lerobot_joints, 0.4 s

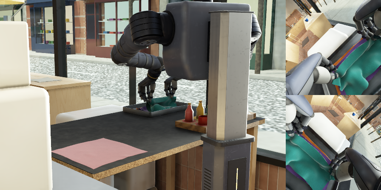R joints 62 40 -72 67 74 -42 -4, 681 -252 72, 2 1 -100, 89 46 2, 0, tips 16 41 123, 21 55 125, 4 55 125, -13 50 122, -27 52 109. L joints 71 -4 -92 58 38 -70 80, 629 -89 72, -3 -1 -100, -99 -12 3, 0, tips 16 -40 125, 22 -54 126, 3 -48 126, -13 -47 121, -28 -49 109. Torso joints 789. Base. Camera -1129 854 430, 88 -45 -17, -46 -89 0
{"right_j1.pos": 61.9, "right_j2.pos": 40.4, "right_j3.pos": -72.2, "right_j4.pos": 66.7, "right_j5.pos": 73.7, "right_j6.pos": -42.4, "right_j7.pos": -4.1, "right_grip.pos": 0, "right_thumb_x.pos": 16.2, "right_thumb_y.pos": 40.6, "right_thumb_z.pos": 123.0, "right_index_x.pos": 21.1, "right_index_y.pos": 54.7, "right_index_z.pos": 124.9, "right_middle_x.pos": 4.5, "right_middle_y.pos": 54.8, "right_middle_z.pos": 125.4, "right_ring_x.pos": -12.8, "right_ring_y.pos": 50.2, "right_ring_z.pos": 121.9, "right_little_x.pos": -27.3, "right_little_y.pos": 52.2, "right_little_z.pos": 109.3, "left_j1.pos": 70.7, "left_j2.pos": -4.1, "left_j3.pos": -91.8, "left_j4.pos": 58.3, "left_j5.pos": 38.4, "left_j6.pos": -70.3, "left_j7.pos": 80.3, "left_grip.pos": 0, "left_thumb_x.pos": 15.8, "left_thumb_y.pos": -40.3, "left_thumb_z.pos": 125.4, "left_index_x.pos": 21.7, "left_index_y.pos": -53.5, "left_index_z.pos": 126.4, "left_middle_x.pos": 3.1, "left_middle_y.pos": -48.4, "left_middle_z.pos": 126.4, "left_ring_x.pos": -12.8, "left_ring_y.pos": -46.8, "left_ring_z.pos": 121.2, "left_little_x.pos": -27.6, "left_little_y.pos": -49.0, "left_little_z.pos": 109.1, "t1.pos": 789.4, "forward.pos": 0.0, "left.pos": 0.0, "turn_left.pos": 0.0}

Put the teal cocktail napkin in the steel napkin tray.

{"right_j1.pos": 61.6, "right_j2.pos": 34.9, "right_j3.pos": -71.6, "right_j4.pos": 57.6, "right_j5.pos": 75.8, "right_j6.pos": -40.7, "right_j7.pos": -9.5, "right_grip.pos": 0, "right_thumb_x.pos": 15.7, "right_thumb_y.pos": 46.7, "right_thumb_z.pos": 121.0, "right_index_x.pos": 20.7, "right_index_y.pos": 49.9, "right_index_z.pos": 123.1, "right_middle_x.pos": 4.6, "right_middle_y.pos": 52.4, "right_middle_z.pos": 124.3, "right_ring_x.pos": -12.8, "right_ring_y.pos": 50.2, "right_ring_z.pos": 121.9, "right_little_x.pos": -27.3, "right_little_y.pos": 52.2, "right_little_z.pos": 109.3, "left_j1.pos": 69.1, "left_j2.pos": -6.2, "left_j3.pos": -91.5, "left_j4.pos": 50.0, "left_j5.pos": 38.0, "left_j6.pos": -65.1, "left_j7.pos": 76.9, "left_grip.pos": 0, "left_thumb_x.pos": 16.5, "left_thumb_y.pos": -54.3, "left_thumb_z.pos": 120.7, "left_index_x.pos": 20.6, "left_index_y.pos": -45.2, "left_index_z.pos": 123.4, "left_middle_x.pos": 4.8, "left_middle_y.pos": -43.3, "left_middle_z.pos": 123.9, "left_ring_x.pos": -12.8, "left_ring_y.pos": -47.3, "left_ring_z.pos": 121.1, "left_little_x.pos": -27.5, "left_little_y.pos": -49.8, "left_little_z.pos": 109.1, "t1.pos": 789.3, "forward.pos": 0.0, "left.pos": 0.0, "turn_left.pos": 0.0}
